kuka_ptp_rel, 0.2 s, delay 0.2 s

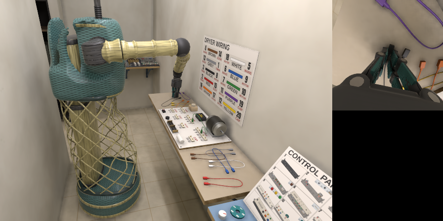R joints 95 -14 56 83 104 59 51, 580 325 870, -5 -4 -100, 63 -78 0, 11. Torso joints 794. Base. Camera 442 -1426 1589, 3 89 -45, 100 -2 3

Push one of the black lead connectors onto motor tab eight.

PTP_REL {A1 1.52, A2 0.95, A3 1.03, A4 1.37, A5 0.63, A6 0.11, A7 2.28}
GRIP(9.9)
